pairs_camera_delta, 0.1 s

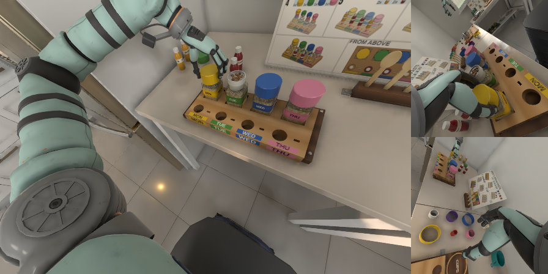R 600 24 -90, 20 51 84, -28 -79 54, 64, tips 12 1 105, 18 78 105, 4 78 105. L 12 -183 395, 21 51 84, -92 -19 35, 50, tips 20 -9 104, 18 -70 105, 3 -72 105. Base. Head 33 40. Camera 1151, -20 -51 -84

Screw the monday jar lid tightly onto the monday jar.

R: position x=+0 y=+0 z=+1 rotation rx=-0.1 ry=+0.0 rz=+0.0 grip=+1 thumb thumb_x=+0 thumb_y=+0 thumb_z=+0 index index_x=+0 index_y=+0 index_z=+0 | L: position x=+0 y=-1 z=+1 rotation rx=+0.2 ry=+0.1 rz=+0.3 grip=+2 thumb thumb_x=-1 thumb_y=+1 thumb_z=+0 index index_x=-1 index_y=-2 index_z=+0 middle middle_x=+0 middle_y=-1 middle_z=+0 | base forward=+0 left=+0 turn_left=+0.0
